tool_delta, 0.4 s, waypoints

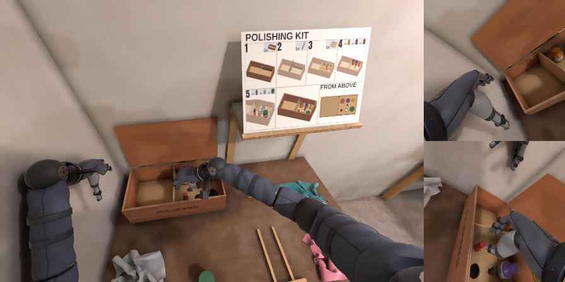R -119 664 394, -18 98 6, -96 -19 21, 27, tips 15 26 125, 23 68 126, 6 68 125, -10 40 66, -21 39 60. L -381 531 339, 0 100 0, 17 0 -99, 96, tips 15 12 123, 21 -106 124, 4 -106 125, -13 -107 122, -28 -104 102. Base. Head -10 44. Camera 809, 0 70 72, 100 0 0

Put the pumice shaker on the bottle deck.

R497460489504498521520t500490500i500510500m500510500r500500500l500500500 L500500500 B500500500
